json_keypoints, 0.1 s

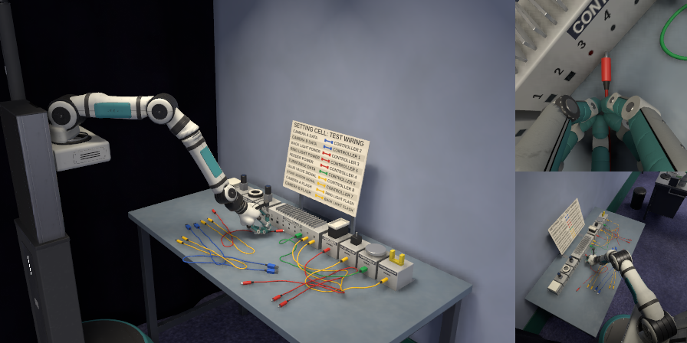R 669 -422 839, 67 -18 -72, -70 18 -69, 6, tips 0 -12 147, 12 -4 148, 7 8 147, -7 8 147, -12 -4 148. Base. Camera -487 -1811 1748, 59 73 -34, 78 -63 0
{"arm": {"points": [588.7, -400.7, 925.5, 677.8, -424.2, 847.5, 659.8, -419.7, 829.8], "thumb": [0.0, -11.8, 147.4], "index": [11.8, -4.1, 147.8], "middle": [6.7, 8.1, 146.8], "ring": [-6.6, 7.8, 147.0], "little": [-12.1, -4.3, 147.6]}, "base": [0.0, 0.0, 0.000]}

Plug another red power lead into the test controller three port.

{"arm": {"points": [568.6, -406.3, 925.2, 658.4, -420.1, 845.7, 640.4, -417.5, 828.9], "thumb": [0.0, -10.3, 146.8], "index": [10.2, -2.9, 147.0], "middle": [6.2, 8.3, 146.9], "ring": [-5.7, 8.1, 147.1], "little": [-10.1, -3.0, 146.7]}, "base": [0.0, -0.2, 0.000]}
